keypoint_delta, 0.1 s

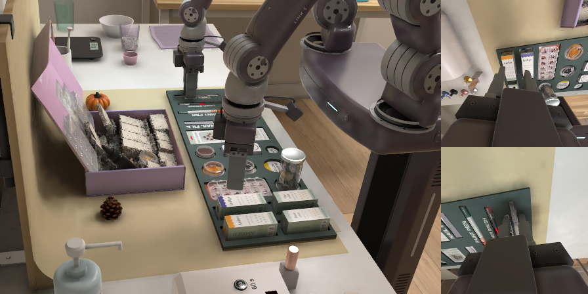R -27 648 1333, 2 100 -1, -26 2 97, 20. L 76 547 796, 2 100 0, 8 0 100, 40. Base. Camera 674, 5 52 85, 100 -9 0

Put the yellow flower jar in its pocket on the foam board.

R499491500501500500501500500 L490503515493500500490500501 B500500500
